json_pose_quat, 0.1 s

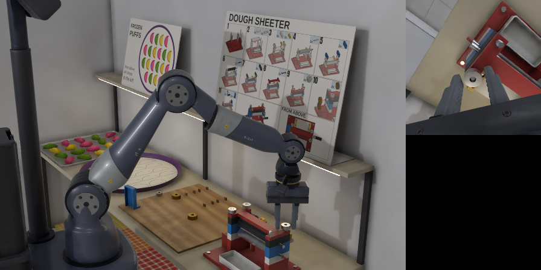R 560 -186 963, 0 0 -100, -90 44 0, 33. Base. Camera -227 -1352 1669, 40 87 -31, 91 -42 0
{"arm": {"position": [0.560, -0.186, 0.963], "rotation": [0.000, -0.531, 0.848, 0.001], "gripper": 0.033}, "base": [0.000, 0.000, 0.000]}

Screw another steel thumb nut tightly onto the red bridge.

{"arm": {"position": [0.560, -0.185, 0.963], "rotation": [-0.001, -0.732, 0.681, 0.002]}}
